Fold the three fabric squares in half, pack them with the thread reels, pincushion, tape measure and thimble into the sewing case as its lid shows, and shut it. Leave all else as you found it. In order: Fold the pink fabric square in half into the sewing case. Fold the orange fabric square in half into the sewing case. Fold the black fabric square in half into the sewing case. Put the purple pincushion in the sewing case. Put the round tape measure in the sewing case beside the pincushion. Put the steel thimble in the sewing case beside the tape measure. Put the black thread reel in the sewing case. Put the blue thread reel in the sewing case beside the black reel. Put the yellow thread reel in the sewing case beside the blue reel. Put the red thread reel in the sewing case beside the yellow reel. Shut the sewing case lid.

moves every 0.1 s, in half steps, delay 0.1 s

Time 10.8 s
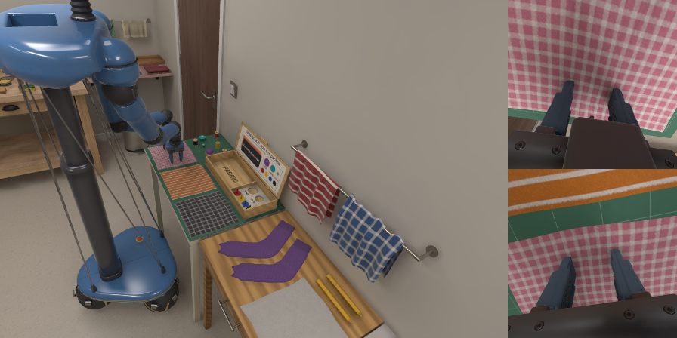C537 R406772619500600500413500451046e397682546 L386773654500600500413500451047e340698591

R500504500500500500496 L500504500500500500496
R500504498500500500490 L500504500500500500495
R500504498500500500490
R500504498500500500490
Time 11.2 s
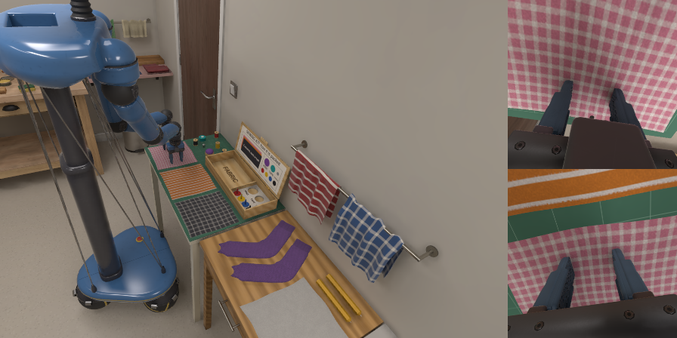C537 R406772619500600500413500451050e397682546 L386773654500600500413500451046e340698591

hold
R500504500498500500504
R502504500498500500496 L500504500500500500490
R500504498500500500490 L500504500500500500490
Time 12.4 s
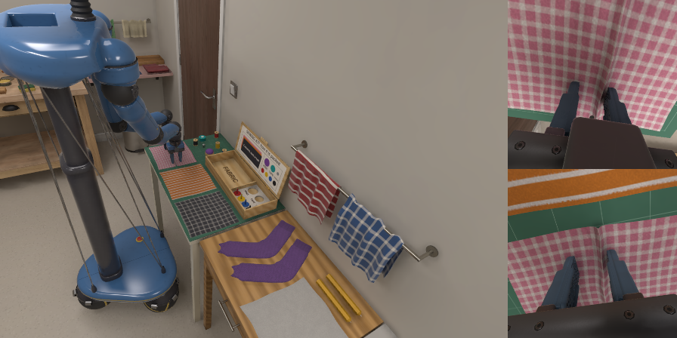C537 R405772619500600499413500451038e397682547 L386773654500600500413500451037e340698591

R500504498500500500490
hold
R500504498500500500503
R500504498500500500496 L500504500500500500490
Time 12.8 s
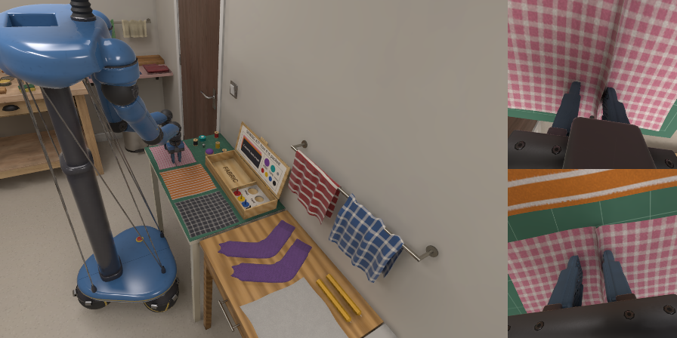C537 R405772619500600500413500451029e397682546 L386773654500600500413500451032e340698591

hold
L500504500500500500504
hold
hold
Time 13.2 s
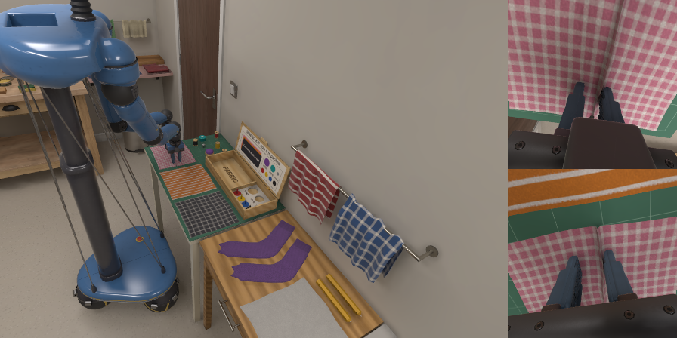C537 R405772619500600500413500451026e397682546 L386773654500600500413500451023e340698591

hold
R502504500498500500492 L500504500500500500497
hold
R500504498
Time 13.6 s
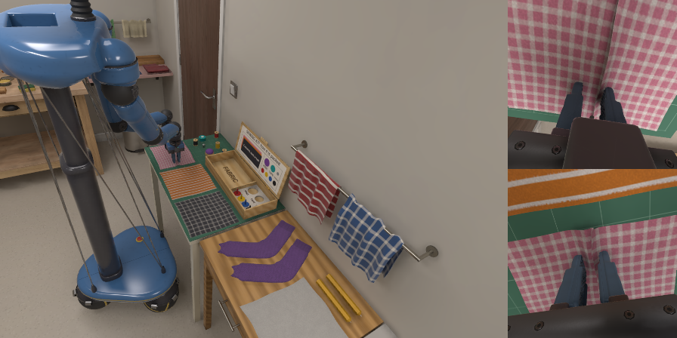C537 R406772619500600500413500451018e397682547 L386773654500600500413500451026e340698591

R500504498500500500503
hold
hold
R500504498500500500495 L500502500500500500490
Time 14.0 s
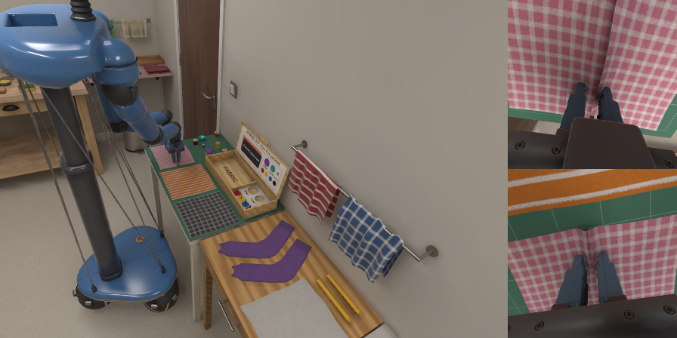C537 R406772619500600500413500451018e397682546 L386773654500600500413500451020e340698591

R500502498500500500490 L500502500500500500490
R500502498500500500490 L500504500500500500503
R500502498498500500494
R500502498498500500504
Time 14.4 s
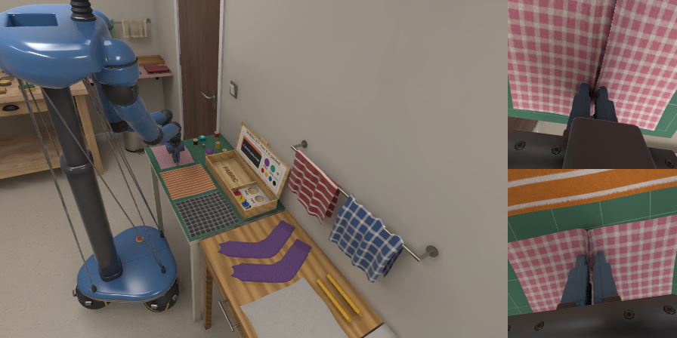C537 R405772619500600500413500451010e397682546 L386773654500600500413500451011e340698591

R500504500500500500495 L498502500500500500495
R500502500500500500493 L498502500500500500494
R500502500500500500493 L500502500500498500493
L500502500500498500493
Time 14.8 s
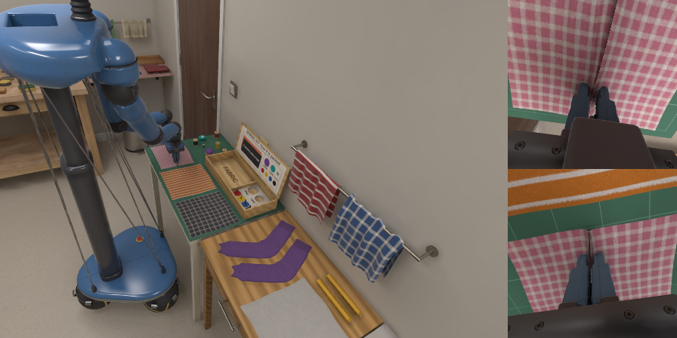C537 R405772619500600500413500451008e397682546 L386773654500600501413500451014e340698591

R500502498500500500495 L500502500500500500500
L500502500500500500495
hold
hold
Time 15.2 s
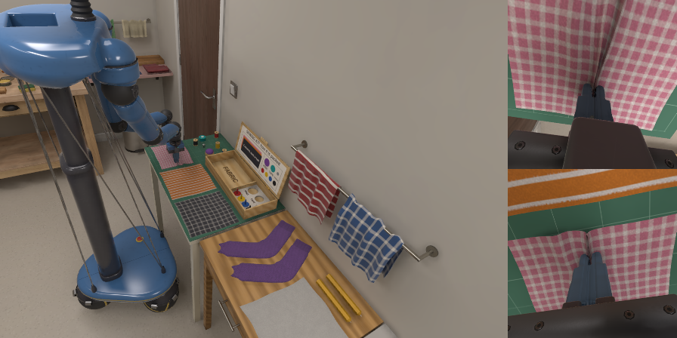C537 R405772619500600500413500451002e397682546 L386773654500600500413500450004e339698591

hold
hold
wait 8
R502492500 L500492500
R502482498 L498482500
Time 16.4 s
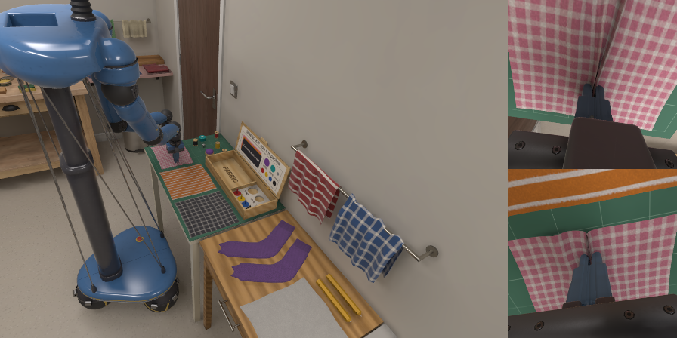C537 R405772619500600500413500451002e397682546 L386772654500600500413500450003e339698591

R500470500 L500470500
R500462500 L500462500
R500458498 L498456500
R500454500 L498454500
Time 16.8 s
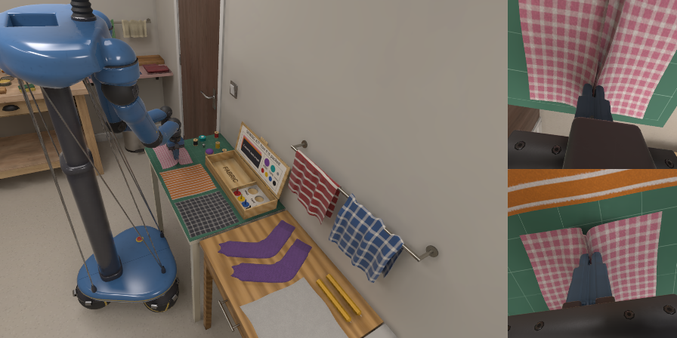C537 R406765619500600500413500451002e397684543 L386765654500600500413500450003e339698590

R500452500502500496500 L500452502502500496500
R502452500503500492500 L502452502503500492500
R502452500505500490500 L502452500505500492500
R502452500505500490500 L500452500507500491500
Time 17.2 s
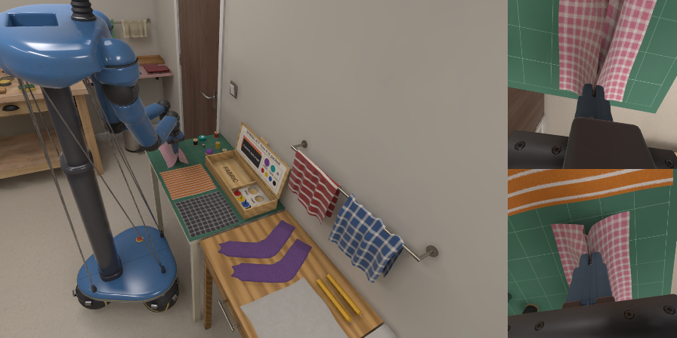C537 R406754619504600502413504451002e396686539 L386755654504600502413505450003e337698588

R502454500505500490500 L500452502507500489500
R502454500505500490500 L502454502505502490500
R504456500505500488500 L506456499507500489500
R506466499505500490500 L506458499507500487500
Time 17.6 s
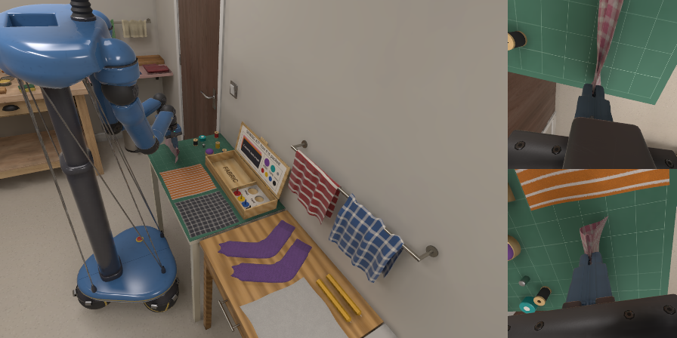C537 R406745619511599506414512451002e394688536 L387745654511599506414513451003e335698585

R504484500 L504474500
L502492500502500498500
hold
hold
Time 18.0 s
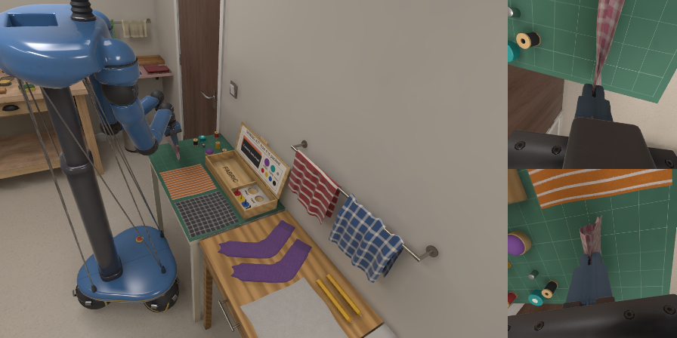C537 R407741619515598509414517452002e394689534 L388739654517598510415520452003e334698583

hold
hold
hold
hold
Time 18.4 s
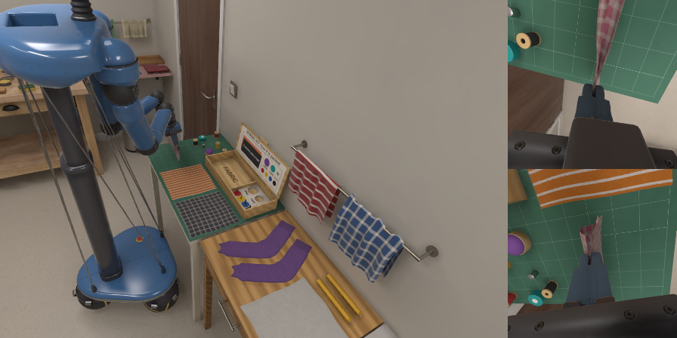C537 R407741619515598509414517452002e394689534 L388740654517598510415520452003e334698583

hold
hold
R502498498 L502498500
R511492493500500498500 L509494493
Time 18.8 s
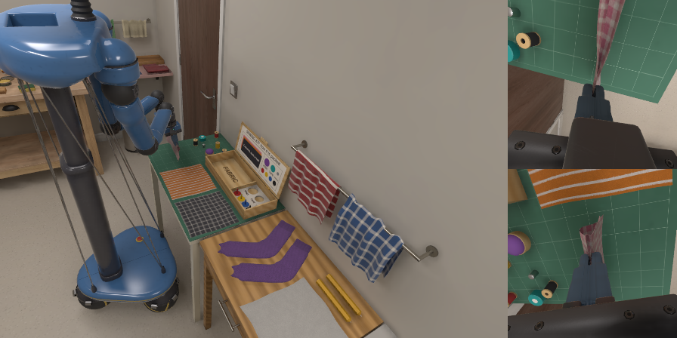C537 R407741619515598509414517452002e394689534 L388740654517598510415520452003e334698583

R523486486 L521488486500500498500
R534480477502500498500 L534482477502500498500
R546474470502500496500 L544476472502500498500
R553472467502500496500 L551474467502500498500
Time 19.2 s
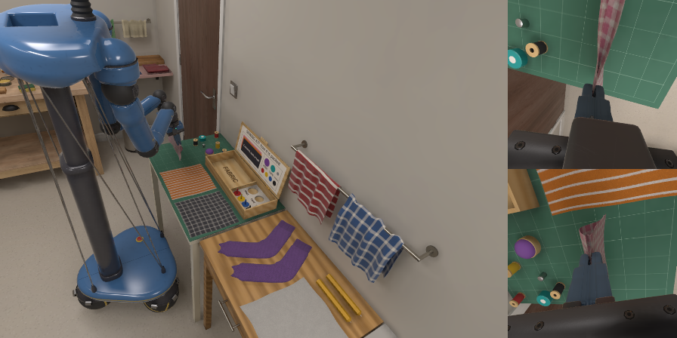C537 R413737616517598510415519452002e395690532 L393737650518598511415521452003e334698584

R557472467502500496500 L555474467502500496500
R559476467502500496500 L557478467
R559480469501500494500 L557482467500500496500
R559486469501500494500 L559488469502500496500
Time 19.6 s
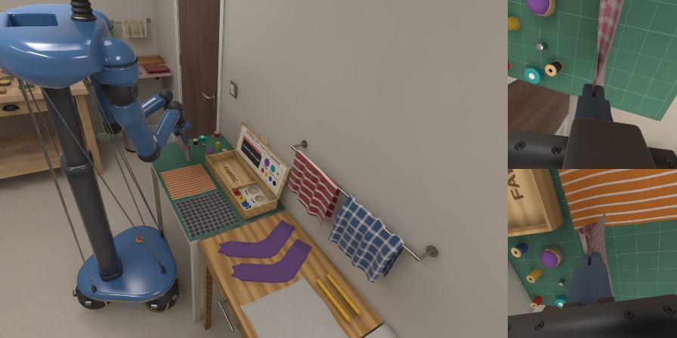C537 R424732609519598511415522452002e398692526 L404732644519597512415523452003e335698586

R561490466501500494500 L561492468502500496500
R563492466504500496500 L563492466502500496500
R563494466504500496500 L563494464502500496500
R565494464501500494500 L565494464501500494500
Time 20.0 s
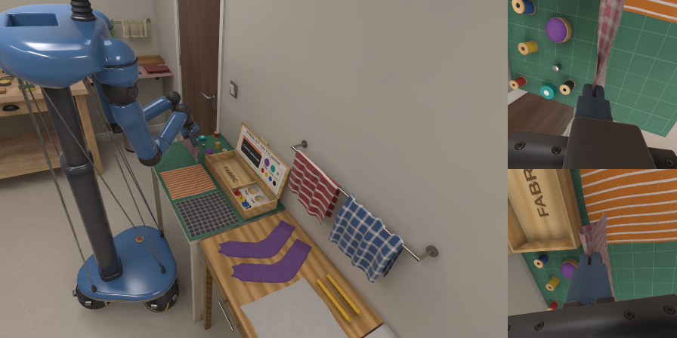C537 R439729601523596514416526452002e400694521 L420729636522597513416526452003e340698590

R565494464501500494500 L565494466501500494500
R565496466502500496500 L565494466503500494500
R567496468502500496500 L565496466
R567496468503500494500 L567496468502500496500
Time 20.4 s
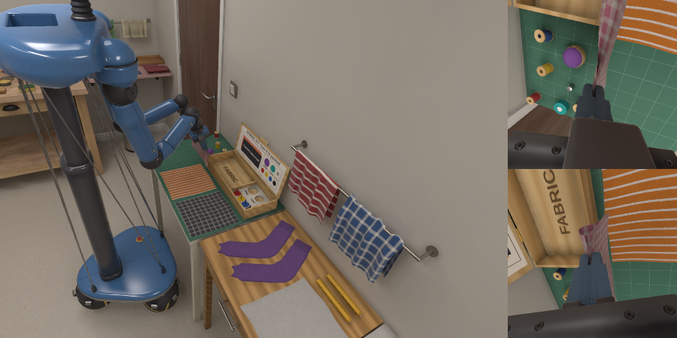C537 R452728594525596515417530453002e403695517 L433728629526595515417530453003e347697592

R568496470503500494500 L570496470501500494500
R568496472501500494500 L568496474503500494500
R566496476501500494500 L566496476504500496500
R565498480502500496500 L565498480502500496500
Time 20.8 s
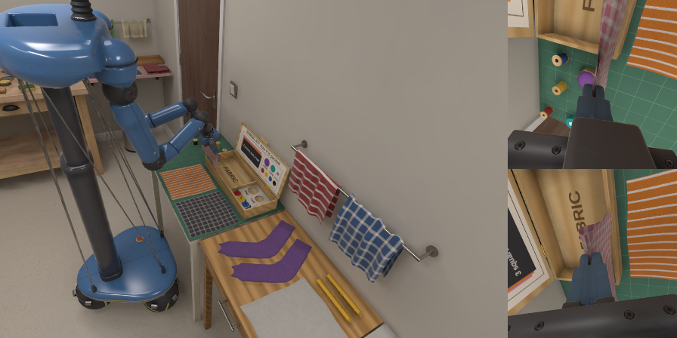C537 R469728587530594517419534453002e406695515 L450728621529594517418534453003e357696593

R567498484504500496500 L565498484501500494500
R567498488504500496500 L567498488504500496500
R570500492502502496500 L570500492504500496500
R574502495502502496500 L574502495502500496500
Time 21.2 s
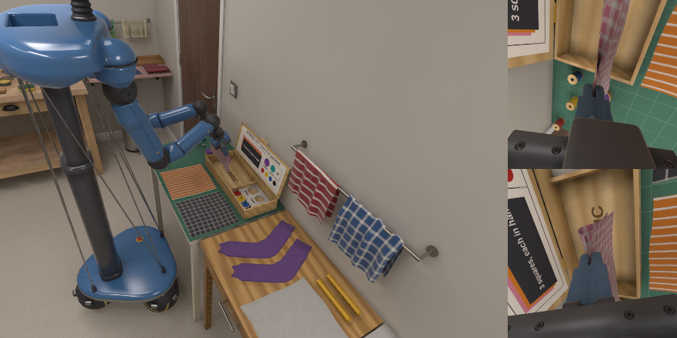C537 R482727584532593519420537454002e411693516 L463728618532593519419537454003e368692594

R578506499502500496500 L578506499502500496500
R579510505502500496500 L579510505502500496500
R575512507502500496500 L575512507502500496500
R565514510502500496500 L565514510502500496500
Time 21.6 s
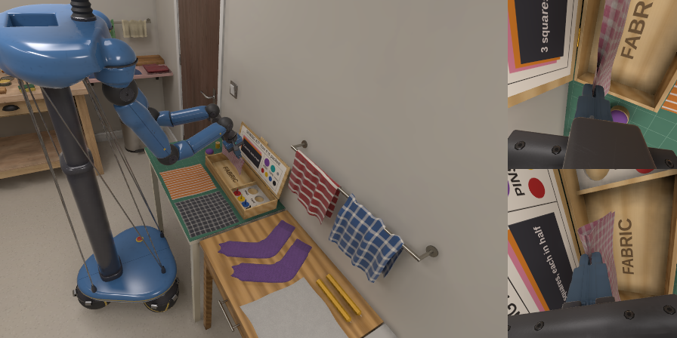C537 R500729584534592520420540455002e420690520 L480729618534592520420540454003e382686595

R553520511502500496500 L553520513502500496500
R539530513 L537532515
R525540512502500498500 L525540514
R515540509 L515542511
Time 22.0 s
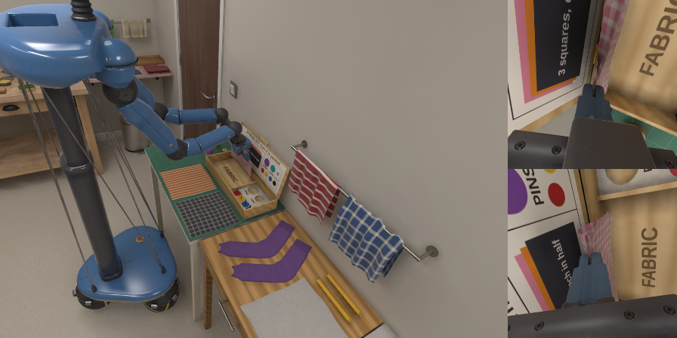C537 R513735587536591521421542455002e428685524 L493736621536591521421542455003e392679596

R508534505 L509536507
R504518502 L504518504
R500506500 L500504500
hold
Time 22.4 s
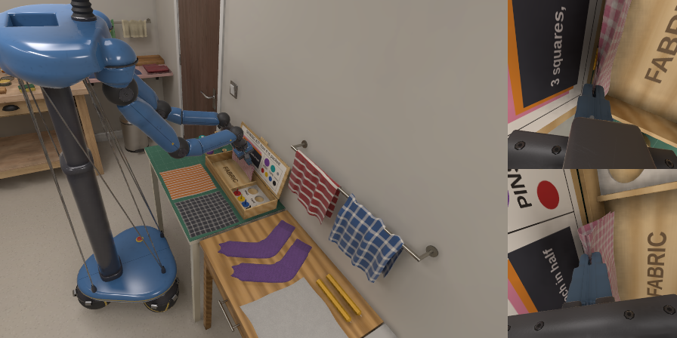C537 R515741588537591521421542455002e430683526 L495742622536591521421542455003e396676598

hold
L498500500
hold
hold
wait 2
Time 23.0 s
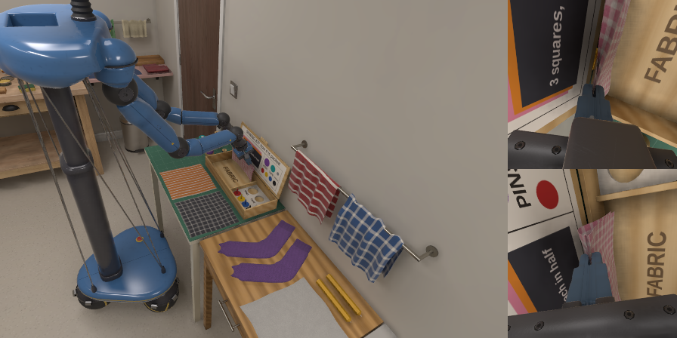C537 R515742588537591521421542455002e430683526 L495742622536591521421542455003e396676598

hold
R498504498 L498504498
R496510496 L496510496
R493514495 L492514497
R490516495 L490516495
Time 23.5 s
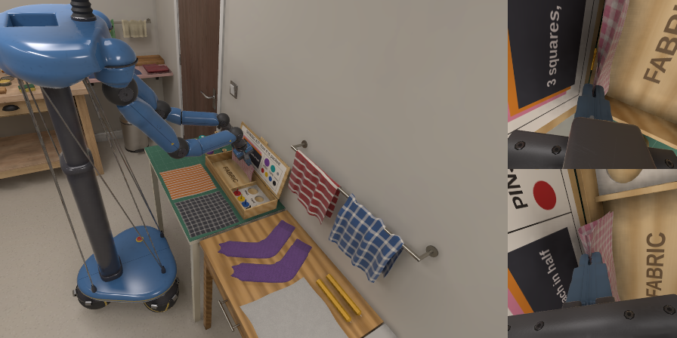C537 R514742588537591521421542455002e430684525 L495743622536591521421542455003e395677597

R487516493 L487516493
R485516489 L483516491
R481516488 L481516490
R479514488 L481516488
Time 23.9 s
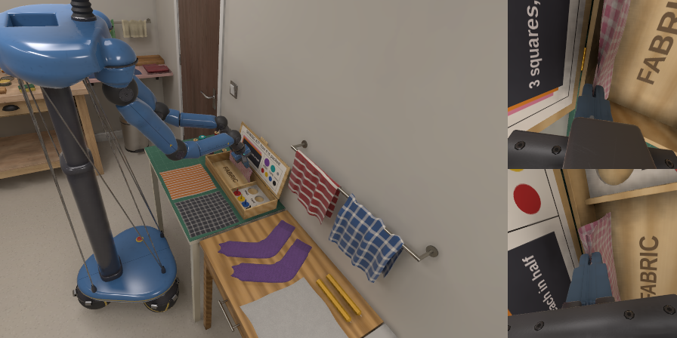C537 R512747586537591521421542455002e428685524 L492747621536591521421542455003e393679597

R481514490 L481514490
R483516489 L481516490
R483516489 L483516489
R483518489 L483518489
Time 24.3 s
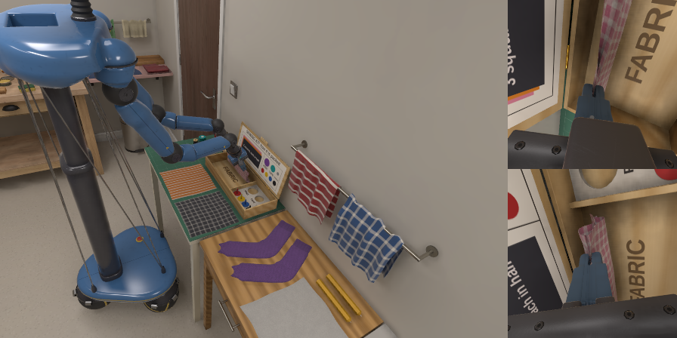C537 R507750583537591521421542455002e424688521 L488750618536591521421542455003e389682595

R483518491 L483518491
R483518491 L483518491
R483518489 L483518489
R483518489 L483518489
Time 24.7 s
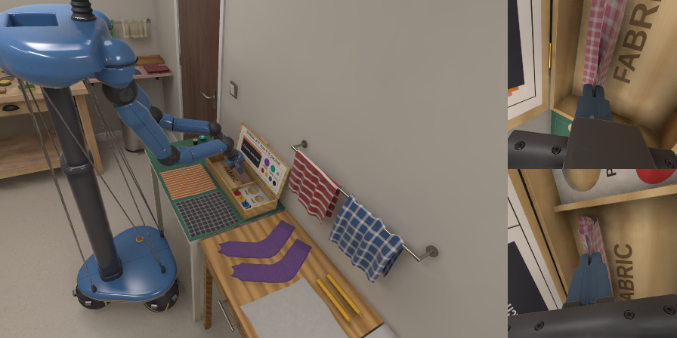C537 R504754581537591521421542455002e421690519 L484754616536591521421542455003e385684594

R485520491 L483520491
R485518491 L485518491
R483520489 L485518491
R485520489 L483520491
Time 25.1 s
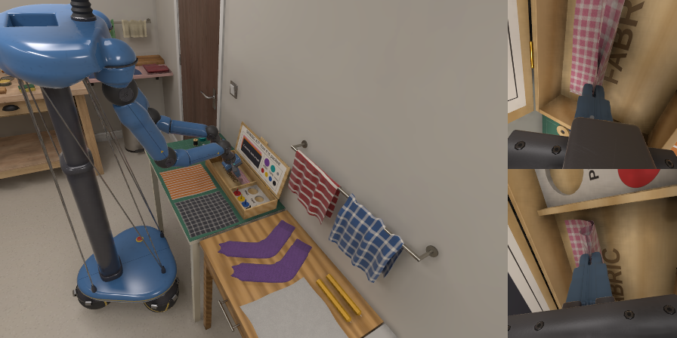C537 R501758579537591521421542455002e418691517 L481758614536591521421542455003e382686593

R485518491 L483520491
R485520491 L485520491
R485520491 L485520491
R485518491 L485520491
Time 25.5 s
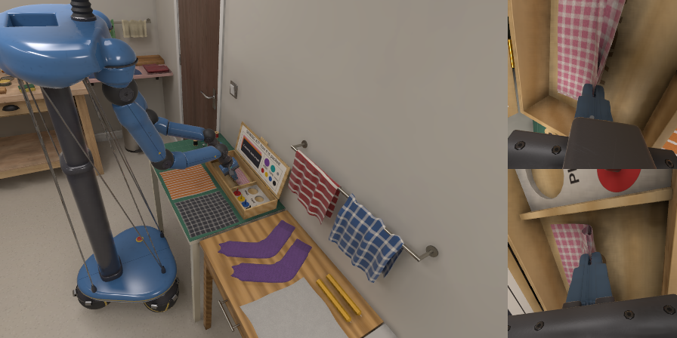C537 R497763577537591521421542455002e415693515 L477763612536591521421542455003e379688592

R487518491 L485518491
R487518491 L487516493
R489514493 L490512495
R494510497 L492510497
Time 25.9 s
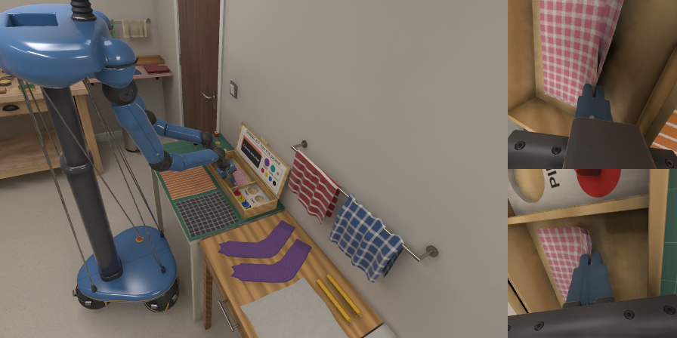C537 R494767575537591521421542455002e413694513 L474768610536591521421542455003e377689592

R496504498
hold
R500500500 L500500500
hold
